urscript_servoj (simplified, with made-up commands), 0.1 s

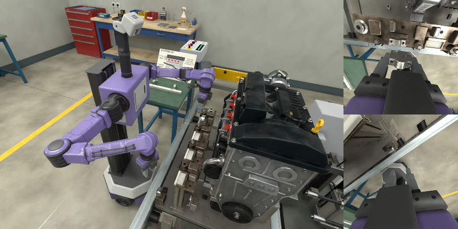R joints 99 109 86 134 52 118 -163, 319 -411 175, 0 0 -100, -50 -86 0, 30. L joints 87 17 115 85 23 150 173, 508 37 281, 0 1 -100, -19 -98 -1, 59. Torso joints 667. Base. Camera 508 -872 920, -16 77 -62, 97 23 5
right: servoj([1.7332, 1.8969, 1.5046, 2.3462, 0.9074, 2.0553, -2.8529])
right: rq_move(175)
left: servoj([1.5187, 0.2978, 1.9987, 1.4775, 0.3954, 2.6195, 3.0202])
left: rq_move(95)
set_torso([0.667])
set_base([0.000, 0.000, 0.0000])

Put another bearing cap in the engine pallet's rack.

right: servoj([1.7338, 1.8987, 1.5042, 2.3464, 0.9091, 2.0542, -2.8539])
left: servoj([1.4754, 0.0134, 2.0536, 1.2414, 0.2160, 2.6290, 3.0500])
left: rq_move(122)
set_base([0.000, 0.000, 0.0002])
